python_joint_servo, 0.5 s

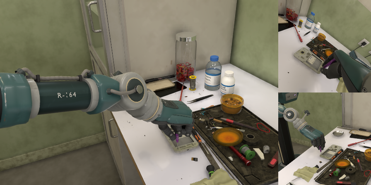R joints 101 68 -121 94 68 -27 40, 612 -337 54, 13 8 -99, 99 6 14, 0, tips 17 41 124, 16 59 125, 7 45 62, -10 43 56, -22 41 51. Torso joints 588. Camera 398 -757 447, 26 83 -49, 94 -33 -8
arm.servo_j([1.768, 1.188, -2.120, 1.636, 1.180, -0.475, 0.701])
arm.gripper.move(0.000)
arm.move_thumb(0.017, 0.041, 0.124)
arm.move_index(0.016, 0.059, 0.125)
arm.move_middle(0.007, 0.045, 0.062)
arm.move_ring(-0.010, 0.043, 0.056)
arm.move_little(-0.022, 0.041, 0.051)
torso.move(0.588)

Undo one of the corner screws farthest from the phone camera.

arm.servo_j([1.763, 1.183, -2.147, 1.582, 1.433, -0.411, 0.377])
arm.move_thumb(0.017, 0.054, 0.119)
arm.move_index(0.018, 0.047, 0.121)
arm.move_middle(0.006, 0.046, 0.063)
arm.move_little(-0.021, 0.041, 0.051)
